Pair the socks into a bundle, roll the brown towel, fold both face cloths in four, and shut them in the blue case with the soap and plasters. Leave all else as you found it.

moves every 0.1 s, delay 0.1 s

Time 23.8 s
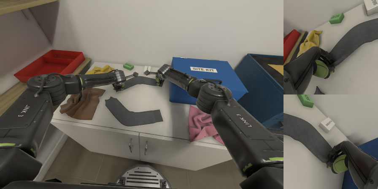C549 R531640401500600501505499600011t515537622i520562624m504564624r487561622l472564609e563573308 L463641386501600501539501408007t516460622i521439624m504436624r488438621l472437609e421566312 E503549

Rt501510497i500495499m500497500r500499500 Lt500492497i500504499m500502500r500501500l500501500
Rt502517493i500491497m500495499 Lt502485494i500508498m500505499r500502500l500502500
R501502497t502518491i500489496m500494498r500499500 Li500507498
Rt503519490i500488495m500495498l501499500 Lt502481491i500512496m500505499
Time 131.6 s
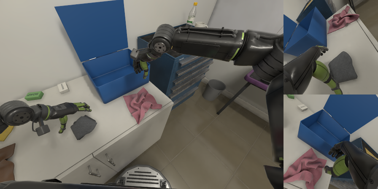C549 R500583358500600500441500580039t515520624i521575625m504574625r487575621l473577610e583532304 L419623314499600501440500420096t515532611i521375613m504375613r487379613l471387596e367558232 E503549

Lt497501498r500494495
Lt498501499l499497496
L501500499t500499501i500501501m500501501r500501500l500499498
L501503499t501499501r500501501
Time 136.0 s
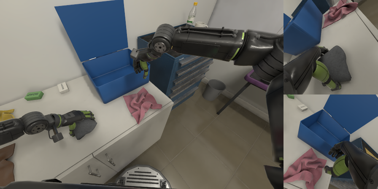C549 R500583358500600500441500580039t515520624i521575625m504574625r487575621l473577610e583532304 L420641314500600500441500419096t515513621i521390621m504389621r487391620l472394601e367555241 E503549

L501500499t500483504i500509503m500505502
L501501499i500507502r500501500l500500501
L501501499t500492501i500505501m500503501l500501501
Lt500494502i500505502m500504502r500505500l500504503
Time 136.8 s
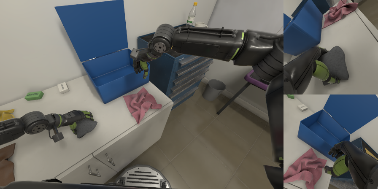C549 R500583358500600500441500580039t515520624i521575625m504574625r487575621l473577610e583532304 L420640314500600501441501419083t515499626i521401626m504401625r488402621l472401605e367555242 E503549

L499501498t500514497i501493498m500493500r500493500l500495497
Lt500512497i501493498r500494499
Lt500505498
Lt500501500i500497499m500498500
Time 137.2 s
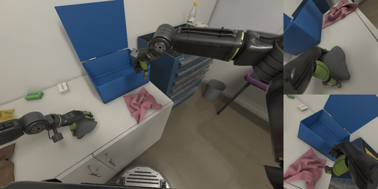C549 R500583358500600500441500580039t515520624i521575625m504574625r487575621l473577610e583532304 L420641314500600501441501419096t515512623i521395624m504395625r487394622l472399604e367555241 E503549

L501500499
Lt500494502i500502501m500501500r500507501l500502501
Lt500490503i500506502m500503500
Lt500486504i500508503m500504501
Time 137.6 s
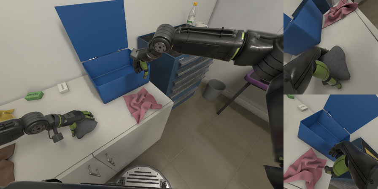C549 R500583358500600500441500580039t515520624i521575625m504574625r487575621l473577610e583532304 L420641314500600501441501419096t515512623i521393624m504394625r487394621l473399604e367555241 E503549

Lt500490502r500502500
L500501498t500496501m500503500r500503500l499500500
Lt500501500i500501501
Lt500497501i500503501m500502500
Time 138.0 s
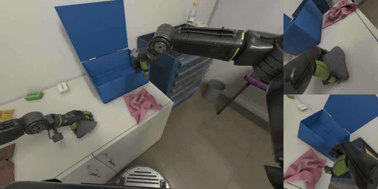C549 R500583358500600500441500580039t515520624i521575625m504574625r487575621l473577610e583532304 L420640314500600501441501419087t515501626i521399626m504397626r487400622l473403606e367555241 E503549

L500501498t501490501i500507501m500503500
Lt501485501i499510502m500505500
Lt501486501
L500501499t501486500i500507501m500504500r500502500l500499500
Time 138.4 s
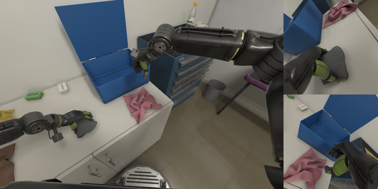C549 R500583358500600500441500580039t515520624i521575625m504574625r487575621l473577610e583532304 L420640314500600501441501419080t515497627i521403626m504401626r487402622l472404607e367555241 E503549

L500501500i500506501m500503500r500503500l499500500
L500500500t501489499i500506500m500503500l500501500
Li500505500m500503500r500503500
L501500499t500493499i500504500m500503500r500503500l500502501
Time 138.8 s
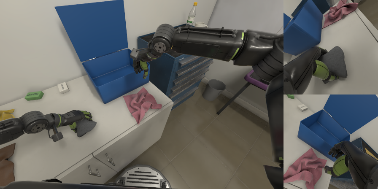C549 R500583358500600500441500580039t515520624i521575625m504574625r487575621l473577610e583532304 L420640314500600500441500419064t515487627i520410627m504405625r488404622l472404607e367555241 E503549

Lt500492498i500505499m500504500r500505500l500503502
Lt500492498i500506499m500505500r500505500l500505502
Lt501487496i500512498m500511499r500511500l501511502
Lt500492497m500511499r500512500l500511501
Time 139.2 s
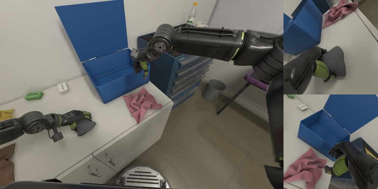C549 R500583358500600500441500580039t515520624i521575625m504574625r487575621l473577610e583532304 L420640314500600500441500419051t516479625i520415626m504410625r488410622l472409608e367555241 E503549

Lt500497499i500508499m500510499r500512500l500510499
L501500499i500504499m500507500r500510500l499508498
Lt499503501r500507500l500505499
L501501499t499503501i501502500r500505500l500503500
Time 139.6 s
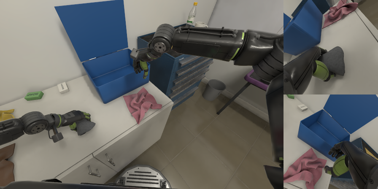C549 R500583358500600500441500580039t515520624i521575625m504574625r487575621l473577610e583532304 L420640314500600500441500419034t516473623i520425625m504423625r488424622l473424609e367555241 E503549

Lr500504500l500503500
Lt500502501
Lm500501500l500502500
Lt500503500i500499500r500500499l500500501
Lt499506500i500497500m500498500r500495500l500495500
Lt499510501i500494501m500495501r500491500l500491500
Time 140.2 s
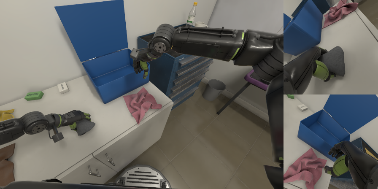C549 R500583358500600500441500580039t515520624i521575625m504574625r487575621l473577610e583532304 L420640314500600500441500419035t516475624i521426625m504425625r488430622l472428609e367555241 E503549

L500500499t500510501i500494501m500495501r500490500l500490499
Lt500509500i500494500
Lt500507500i500495500m499497500
Li500495500
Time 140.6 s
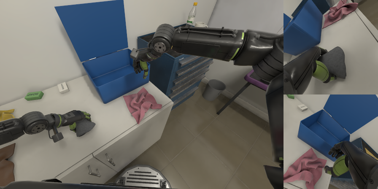C549 R500583358500600500441500580039t515520624i521575625m504574625r487575621l473577610e583532304 L420640314500600500441500419049t515486624i521422625m504421625r488420622l472418609e367555242 E503549

hold
Lt500495500i500501500m500501500r500507500l500507500
Lt501486499i500507500m500504500
Lt501479497i500511499m500506499
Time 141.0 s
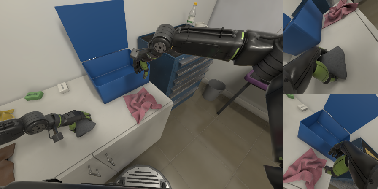C549 R500583358500600500441500580039t515520624i521575625m504574625r487575621l473577610e583532304 L420640314500600500441500419053t515488624i521419625m504420625r488422622l472421609e367555241 E503549

Lt501479497i500512499m500506499
Lt501484497i500511499m500507499r500504500l500504500
Lt500493499r500506500l500506500
Lt500499500m500504500r500507500l500507500
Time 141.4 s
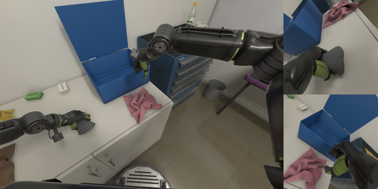C549 R500583358500600500441500580039t515520624i521575625m504574625r487575621l473577610e583532304 L420641314500600501441501419022t516466622i521430625m504428624r488427622l472426609e367555241 E503549

Lt499502501i500503500m500503501r500506500l500505500
Lt499503501i500502500r500503500
Lt499505501i499500500m501500500r500499500l500498500
L500501498t499506501i500500501m500501500r500497500
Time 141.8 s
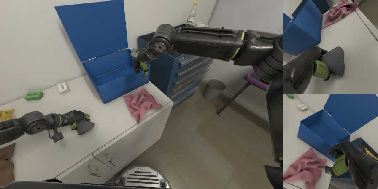C549 R500583358500600500441500580039t515520624i521575625m504574625r487575621l473577610e583532304 L420641314500600501441501419025t515471623i521431625m504431625r488433622l472432609e367555241 E503549

Lt500505501
Lt500499500m500501500r500503500l501503500
Lt501489498i500504499m500502499r500505500l501504500
L500501499t502481496i500508498m500504499
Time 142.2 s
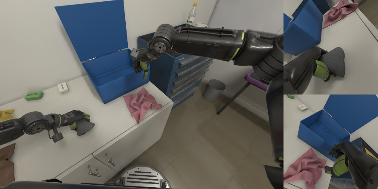C549 R500583358500600500441500580039t515520624i521575625m504574625r487575621l473577610e583532304 L420640314500600501441501419028t515474624i521431626m504431625r488433622l472431609e367555241 E503549

L500500498t501481495i500510498m500505499l500502500
L500500498i500509498m500505499r500502500l500502500
Lt501488496i499509498m500505499r500503500l500503500
Lt501488496
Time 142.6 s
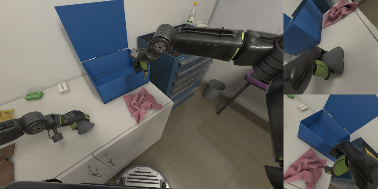C549 R500583358500600500441500580039t515520624i521575625m504574625r487575621l473577610e583532304 L420641314500600501441501419014t516464622i521435625m504435624r487436622l473435609e367555241 E503549

Lr500503500l500502500
L500501499t501487496i500509498m501504499
Ll500501500
L500500499r500502499
Li500509498m500505499r500503499l500501500
Lt501486495l500501500
Li500510497l500501500
Ll500501500
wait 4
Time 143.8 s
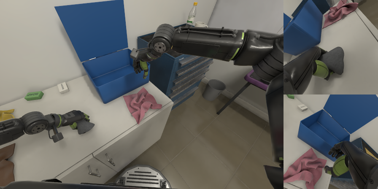C549 R500583358500600500441500580039t515520624i521575625m504574625r487575621l473577610e583532304 L420641314500600500441501419012t516464623i521436625m504437625r487439622l472438609e367555241 E503549

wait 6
L500491499500499500500
L500480500499498500500
L500469503500496500500t501485495r500502500
L500462505500495500500l500501500
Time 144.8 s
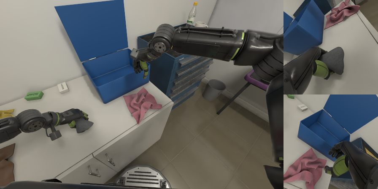C549 R500583358500600500441500580039t515520624i521575625m504574625r487575621l473577610e583532304 L420635314500600500443500418012t516464623i521437625m504437625r487439622l472438609e367555239 E503549

L500457507500493500500
L499456509500492501500m500504499r500503499
L499458512500492501500
L500460515500491500500
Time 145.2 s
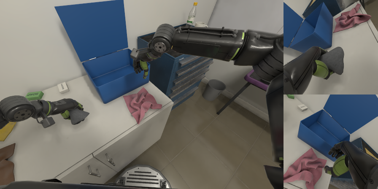C549 R500583358500600500441500580039t515520624i521575625m504574625r487575621l473577610e583532304 L419617318500600500452500412012t515464623i521437625m504437625r487439622l472439609e367555235 E503549

L501460519501490499500i499510497
L502459524501489500500m500504498
L504459529502488500500
L506461533502487499500
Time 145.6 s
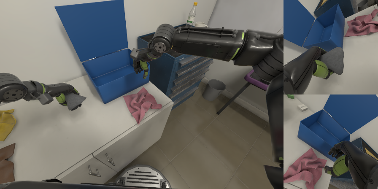C549 R500583358500600500441500580039t515520624i521575625m504574625r487575621l473577610e583532304 L419601327500600501466501406011t515464623i521437625m504438625r487439622l472439609e367554241 E503549

L506465536502486499500
L506471537502486500500e508484537
L507480538502486500500e511482539
L508488539502485501500
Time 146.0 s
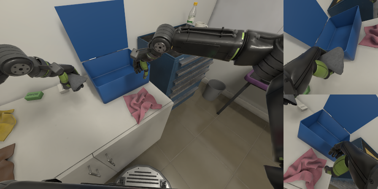C549 R500583358500600500441500580039t515520624i521575625m504574625r487575621l473577610e583532304 L422587344501600503486504401011t514464623i521437624m504438625r487440622l472439609e369549256 E503549

L509496540501485501500
L510498543501484500500
L511500546501483500500e526488544
L512500547501483500500
